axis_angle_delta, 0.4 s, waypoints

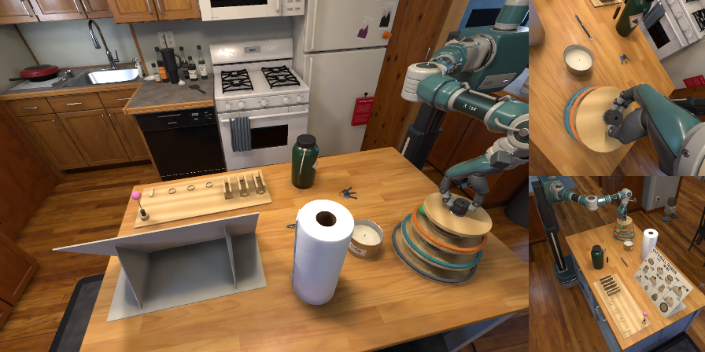R 546 -484 206, 31 12 -94, -88 -33 -33, 29, tips 15 24 124, 24 67 125, 6 69 125, -10 42 56, -22 41 51. Base. Camera 870 -1038 667, -76 12 -64, 19 98 -4

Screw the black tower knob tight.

position: 0.0 0.0 0.0; rotation: 0.03 -0.06 -1.00 3.7; gripper: 1.4; thumb: 0.3 1.5 -0.4; index: -0.1 -0.7 -0.2; middle: 0.0 -0.7 -0.2; ring: 0.0 0.0 0.0; little: 0.1 0.0 0.0
base: 0.0 0.0 0.0
